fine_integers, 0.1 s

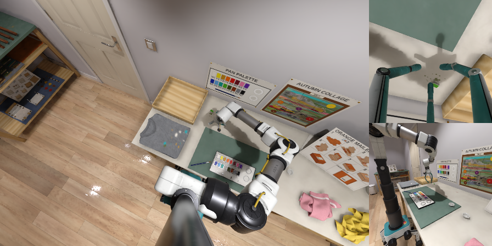R 549 -18 880, 25 9 -96, 17 98 13, 52, tips 0 -32 199, 28 16 199, -28 16 199. Base. Camera 28 16 2039, 33 15 -93, 40 -92 0
54893,-1825,88024,2773,28808,1613,5171,0,-3245,19947,2777,1610,19926,-2784,1620,19933,0,0,0

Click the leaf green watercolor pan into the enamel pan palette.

59778,611,87439,6155,27752,1352,5168,0,-3221,19956,2762,1579,19932,-2781,1613,19951,6,-7,3
